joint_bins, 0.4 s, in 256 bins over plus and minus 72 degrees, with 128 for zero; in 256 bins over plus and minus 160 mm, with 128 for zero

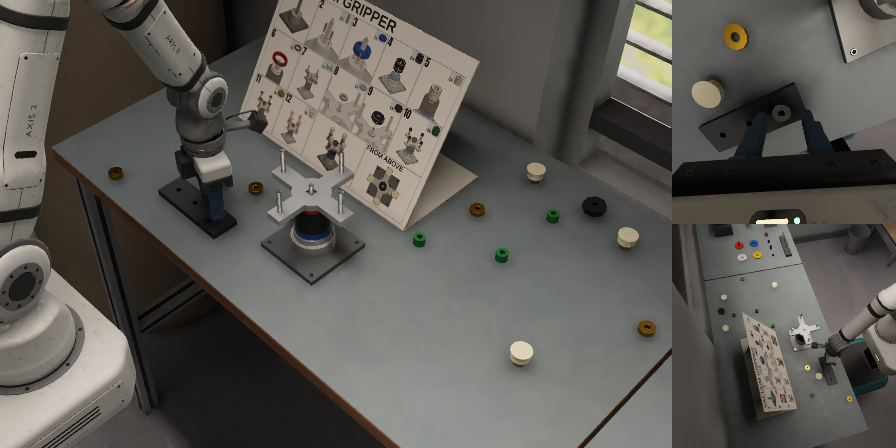R joints -8 23 132 0 26 30, 437 51 49, -1 -1 -100, -37 -93 1, 40. Torso joints 517. Base. Camera -181 -833 1068, 50 49 -71, 70 -72 0

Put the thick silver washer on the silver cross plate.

127 131 128 128 125 129 93 128 128 128 128
